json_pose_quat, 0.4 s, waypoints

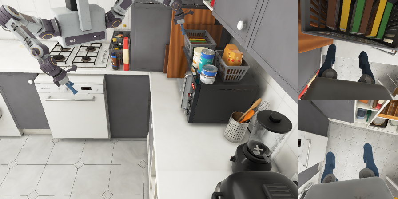R 395 -217 306, 8 48 -88, 99 -11 3, 72. L 340 602 462, 22 29 -93, 81 -59 0, 58. Base. Camera 1374 -439 957, -63 48 -61, 57 82 5
{"right": {"position": [0.395, -0.217, 0.306], "rotation": [0.155, -0.718, -0.650, -0.195], "gripper": 0.072}, "left": {"position": [0.340, 0.602, 0.462], "rotation": [0.082, -0.876, -0.445, -0.165], "gripper": 0.058}, "base": [0.000, 0.000, 0.000]}

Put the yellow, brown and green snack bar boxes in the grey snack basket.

{"right": {"rotation": [0.155, -0.718, -0.649, -0.196]}, "left": {"position": [0.325, 0.540, 0.455], "rotation": [0.071, -0.890, -0.423, -0.152], "gripper": 0.072}}
